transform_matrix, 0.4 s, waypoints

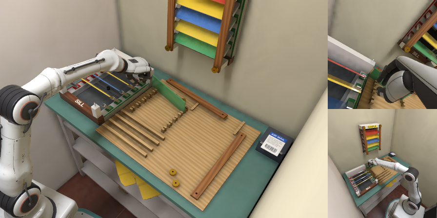R 788 -92 144, 20 -5 -98, 90 -38 20, 13, tips 21 50 176, 34 83 178, 9 84 178, -14 57 94, -30 55 84. Base. Camera -129 -638 1034, 64 28 -72, 42 -91 2
matrix: 0.378 0.904 0.201 0.788 0.925 -0.376 -0.049 -0.092 0.031 0.205 -0.978 0.144; gripper: 0.013; thumb: 0.021 0.050 0.176; index: 0.034 0.083 0.178; middle: 0.009 0.084 0.178; ring: -0.014 0.057 0.094; little: -0.030 0.055 0.084
base: 0.000 0.000 0.000

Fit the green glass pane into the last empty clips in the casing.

matrix: 0.449 0.893 0.003 0.854 0.893 -0.449 -0.002 -0.218 0.000 0.004 -1.000 0.137; gripper: 0.012; ring: -0.014 0.058 0.094; little: -0.030 0.055 0.085
